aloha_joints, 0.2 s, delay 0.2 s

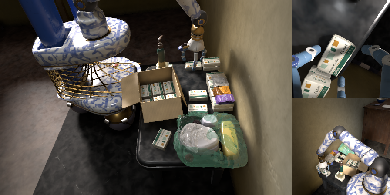R joints 12 64 10 84 -14 39 -83, 558 -46 28, -9 1 -100, 5 100 1, 93, tips 0 -54 146, 47 27 146, -47 27 146. Torso joints 184. Base. Camera 414 -1022 777, -11 70 -71, 99 2 -13
[0.209, 1.111, 0.172, 1.466, -0.247, 0.677, -1.441, 0.65, 0.000, -0.054, 0.146, 0.047, 0.027, 0.146, -0.047, 0.027, 0.146, 0.184, 0.000, 0.000, 0.000]

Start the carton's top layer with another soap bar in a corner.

[0.208, 1.121, 0.170, 1.462, -0.249, 0.668, -1.440, 0.53, 0.000, -0.046, 0.147, 0.038, 0.022, 0.147, -0.038, 0.022, 0.146, 0.184, 0.000, 0.000, 0.000]
